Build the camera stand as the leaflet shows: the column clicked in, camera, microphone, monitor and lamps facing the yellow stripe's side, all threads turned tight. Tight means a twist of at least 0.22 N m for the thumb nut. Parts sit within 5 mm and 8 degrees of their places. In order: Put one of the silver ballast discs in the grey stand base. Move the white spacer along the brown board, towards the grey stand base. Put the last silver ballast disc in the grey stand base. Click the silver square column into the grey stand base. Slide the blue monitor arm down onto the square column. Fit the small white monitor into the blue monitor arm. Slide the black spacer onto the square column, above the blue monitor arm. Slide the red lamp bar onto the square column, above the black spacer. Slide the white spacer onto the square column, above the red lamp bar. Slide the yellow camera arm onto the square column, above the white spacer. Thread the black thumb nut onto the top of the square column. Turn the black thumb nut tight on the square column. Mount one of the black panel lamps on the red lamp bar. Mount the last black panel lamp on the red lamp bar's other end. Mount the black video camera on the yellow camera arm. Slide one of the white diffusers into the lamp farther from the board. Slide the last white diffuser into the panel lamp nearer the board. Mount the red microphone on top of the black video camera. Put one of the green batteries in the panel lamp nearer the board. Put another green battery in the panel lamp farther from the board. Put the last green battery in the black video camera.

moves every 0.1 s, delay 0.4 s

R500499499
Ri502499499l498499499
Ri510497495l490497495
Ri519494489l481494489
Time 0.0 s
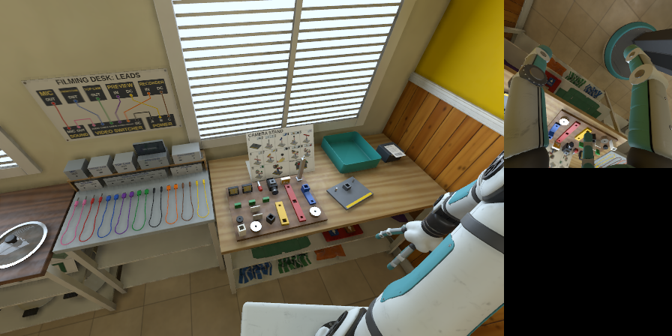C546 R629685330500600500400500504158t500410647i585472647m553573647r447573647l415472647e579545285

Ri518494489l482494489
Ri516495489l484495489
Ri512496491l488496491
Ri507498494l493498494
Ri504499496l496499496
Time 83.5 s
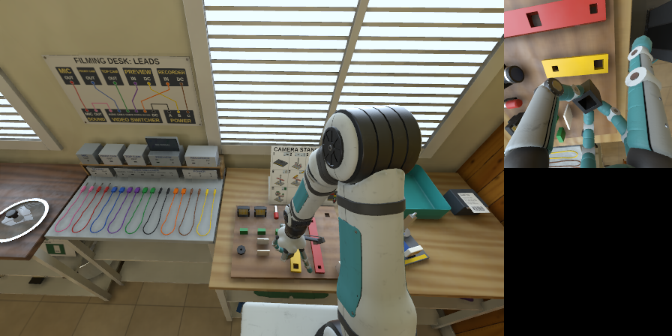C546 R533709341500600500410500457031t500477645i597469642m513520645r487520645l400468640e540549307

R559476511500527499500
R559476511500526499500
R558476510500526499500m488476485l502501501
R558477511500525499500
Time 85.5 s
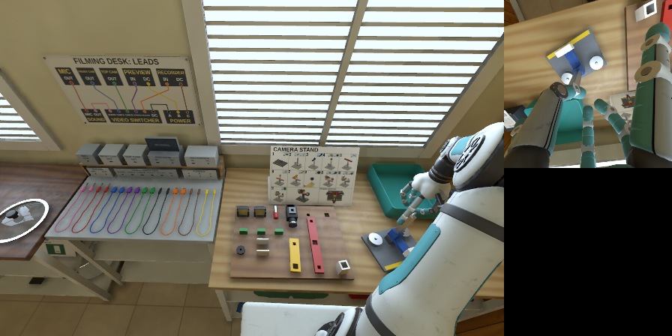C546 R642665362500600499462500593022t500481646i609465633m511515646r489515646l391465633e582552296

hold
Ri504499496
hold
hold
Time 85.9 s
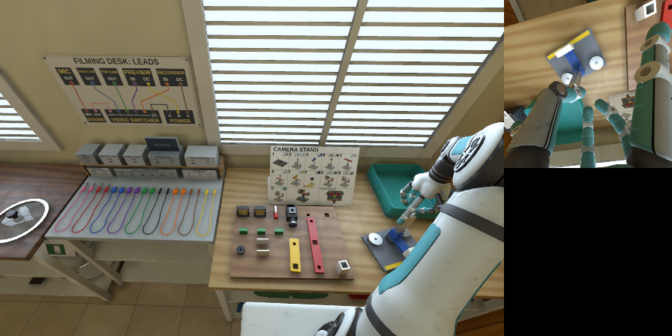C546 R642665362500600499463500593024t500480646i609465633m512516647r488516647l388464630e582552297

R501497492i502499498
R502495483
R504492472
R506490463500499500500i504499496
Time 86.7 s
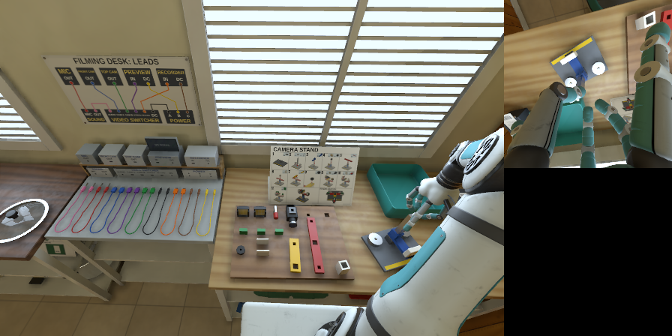C546 R643663354500600500462500593024t500480647i609465633m512516647r488516647l389464631e581550292

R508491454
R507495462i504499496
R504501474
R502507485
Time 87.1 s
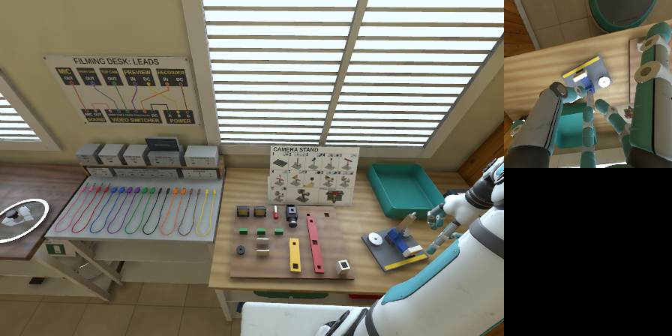C546 R648657333500600500462500592024t500480647i609465633m512516647r488516647l389464631e578543281

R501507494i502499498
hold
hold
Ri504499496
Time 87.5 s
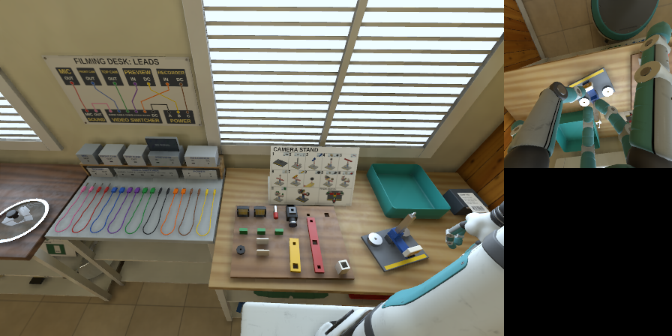C546 R650656318500600500462500592024t500480647i609465632m512516647r488516647l389464631e576540274

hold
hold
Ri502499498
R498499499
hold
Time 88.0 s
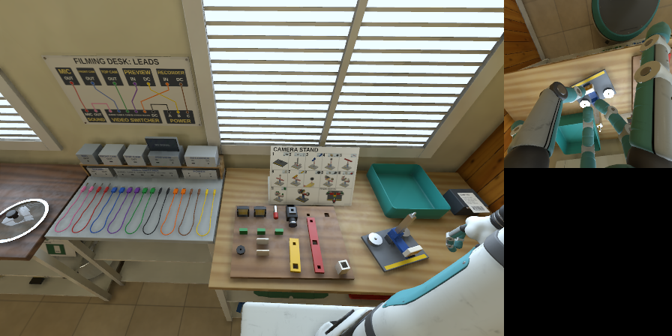C546 R650658317500600500462500592024t500480647i609465633m512516647r488516647l389464631e576541274

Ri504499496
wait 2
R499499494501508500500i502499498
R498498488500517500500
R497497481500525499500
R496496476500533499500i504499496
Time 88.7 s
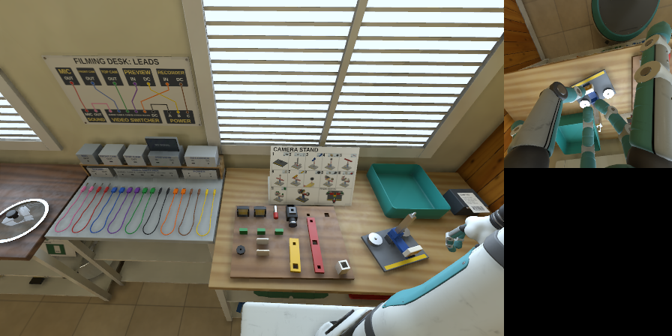C546 R650658317500600500462500592024t500480647i609465632m512516647r488516647l389464631e576540274

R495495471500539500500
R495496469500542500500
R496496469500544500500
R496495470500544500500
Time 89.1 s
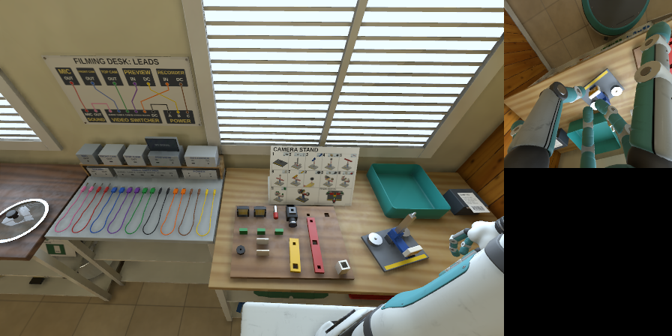C546 R649657311500600500491500600024t500480647i609465633m512516647r488516647l389464631e574539272

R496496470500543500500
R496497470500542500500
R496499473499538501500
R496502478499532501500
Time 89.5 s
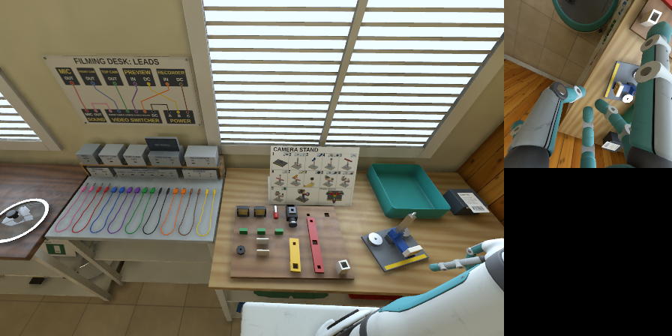C546 R648655298500600500553499585024t500480647i610465632m512516647r488516647l389464631e569537266

R498507486500522500500
R499510491500513500500
R499507496499506500500
hold
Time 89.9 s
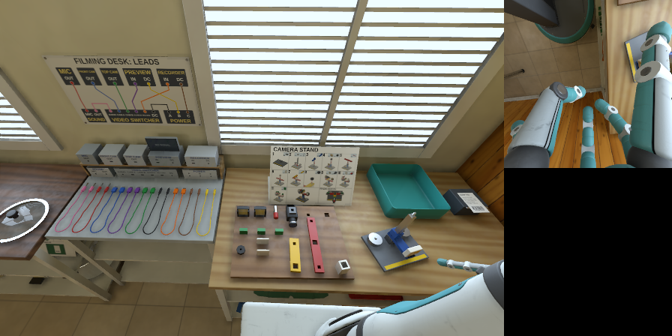C546 R646655286500600500592500540024t500480647i610465632m512516647r488516647l389464631e565535262

hold
hold
R496497497499497505500
R491495494498495510500
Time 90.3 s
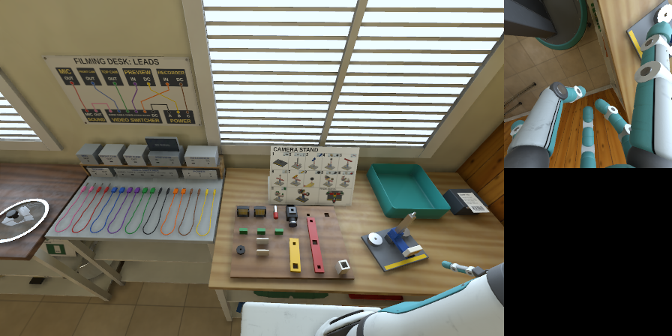C546 R645658283500600500597500522024t500480647i610465632m512516647r488516647l389464631e566535261

R487494490498493515500
R485493488498492519500
R485495488498492519500
R487499490499493517500
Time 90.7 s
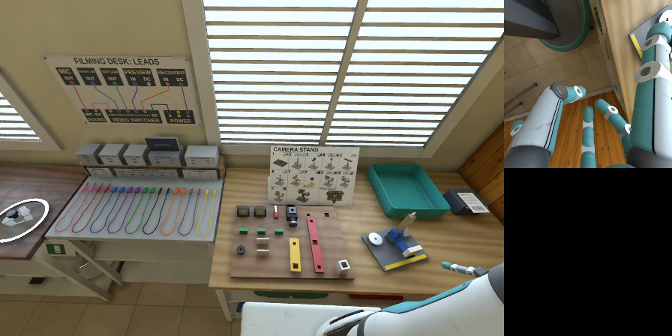C546 R644657282495600498597505525024t500480647i610465632m512516647r488516647l389464631e567536262

R491506494499496511500
R496510497500498505500
R498507499500499502500
hold
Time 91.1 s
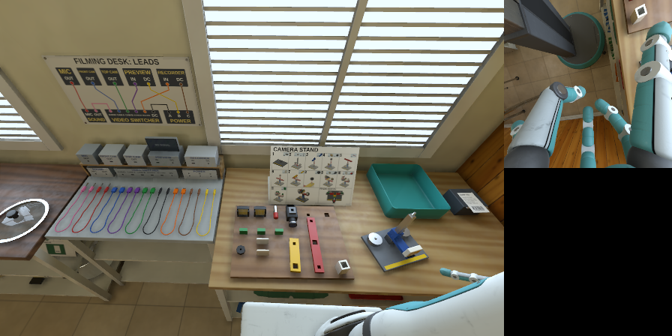C546 R638655277473596494590527535024t500480647i610465632m512516647r488516647l389464631e573537262

R499500500
hold
hold
hold
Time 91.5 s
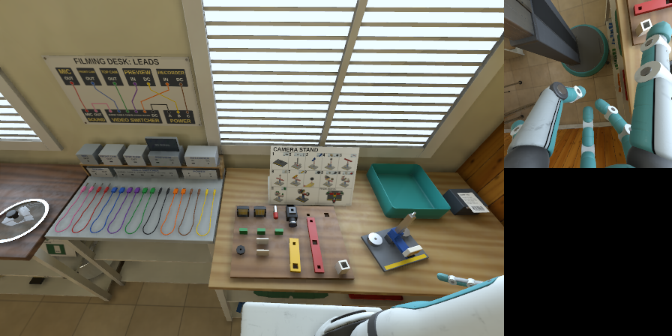C546 R635658275463592493585537538024t500480647i610465632m512516647r488516647l389464631e578540263

B501496501
B503486502
B505477504
B505478504
B503488502
hold
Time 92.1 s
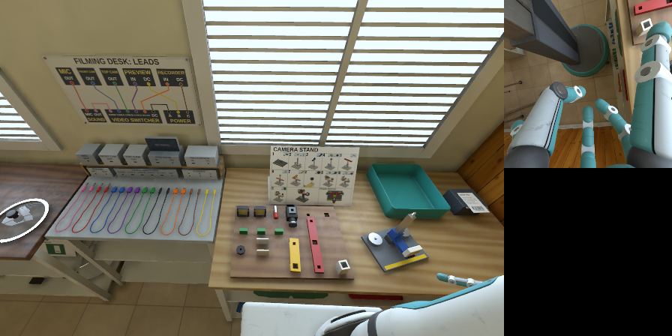C546 R636658275463593493585537538024t500480647i610465632m512516647r488516647l389464631e579540263

hold
hold
hold
hold
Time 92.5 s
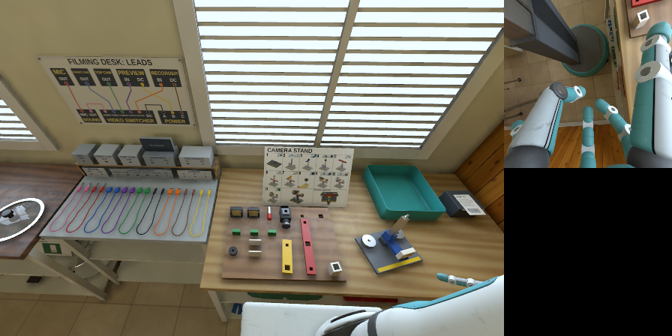C546 R634659275462592492584538538024t500480647i610465632m512516647r488516647l389464631e576540263

hold
hold
hold
R501500510501496499500
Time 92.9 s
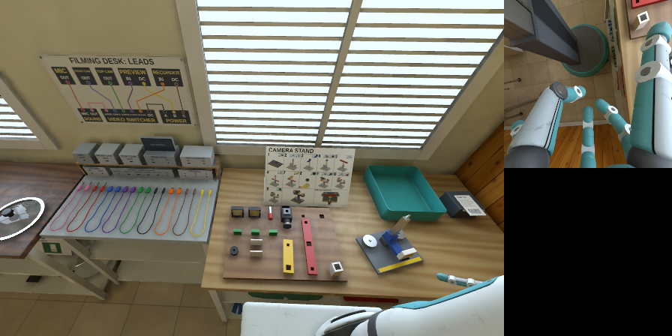C546 R635658275463593493585537538024t500480647i610465632m512516647r488516647l389464631e579540263

R503501521502490499500
R506501534503485498500
R508502545504480497500
R509502553506476496500
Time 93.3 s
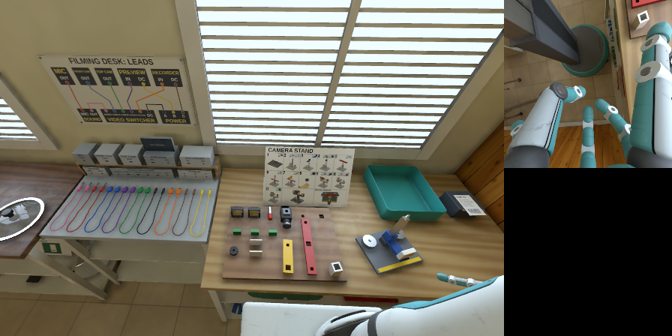C546 R635658275463592493585537538024t500480647i610465632m512516647r488516647l389464631e579540263

R510502557506475496500
R511503559506476496500
R511503559506477497500
R511503558506478497500
